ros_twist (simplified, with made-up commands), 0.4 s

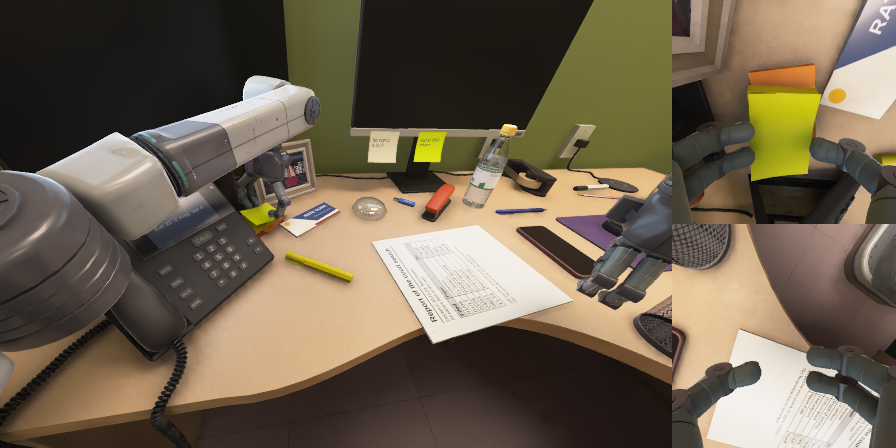R 540 -430 86, 1 0 -100, -57 82 0, 35, tips 0 -27 130, 12 25 130, -12 25 131. L 815 103 39, -17 17 -97, -59 -80 -4, 43, tips 0 29 129, 12 -31 131, -12 -31 131. Head -6 8. Camera 366 -12 341, 79 -11 -60, -9 -99 5

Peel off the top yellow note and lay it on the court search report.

right_twist: {linear: {x: 0.000, y: 0.001, z: 0.001}, angular: {x: 0.00, y: 0.00, z: 0.00}}
right_gripper: {position: 0.035}
right_thumb: {thumb_x: 0.000, thumb_y: 0.000, thumb_z: 0.000}
right_index: {index_x: 0.000, index_y: 0.000, index_z: 0.000}
right_middle: {middle_x: 0.000, middle_y: 0.000, middle_z: 0.000}
left_twist: {linear: {x: -0.012, y: -0.001, z: -0.010}, angular: {x: -0.18, y: -0.29, z: 0.02}}
left_gripper: {position: 0.051}
left_thumb: {thumb_x: 0.000, thumb_y: 0.000, thumb_z: 0.000}
left_index: {index_x: 0.000, index_y: -0.004, index_z: 0.000}
left_middle: {middle_x: 0.000, middle_y: 0.000, middle_z: 0.000}
head: {pan: 0.00, tilt: 0.00}
